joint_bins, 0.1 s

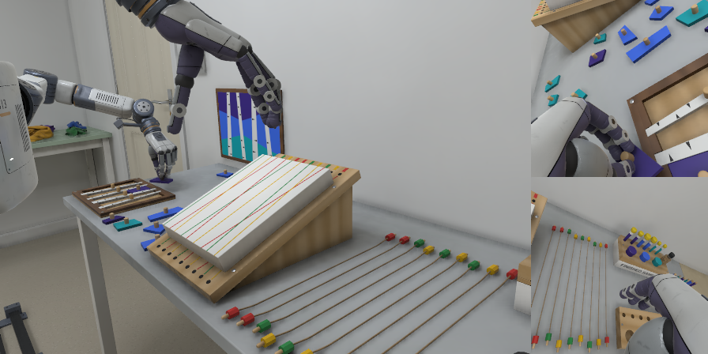R joints -2 115 18 111 102 -62 30, 489 -388 332, 0 0 -100, 100 0 0, 96, tips 15 -12 123, 21 106 124, 4 106 125, -13 107 122, -28 104 102. L joints 55 99 -74 101 128 -55 -72, 384 476 61, -3 1 -100, -53 85 2, 5, tips 15 -36 125, 24 -56 126, 6 -56 125, -10 -40 64, -22 -39 58. Torso joints 617. Base. Camera 423 -898 397, 21 94 -27, 97 -24 -5

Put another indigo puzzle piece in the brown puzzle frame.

128 128 128 128 128 128 128 255 128 128 128 128 128 128 128 128 128 128 128 128 128 128 128 118 148 123 143 126 159 155 4 128 128 128 128 128 128 128 128 128 128 128 128 128 128 128 128 128 128 128
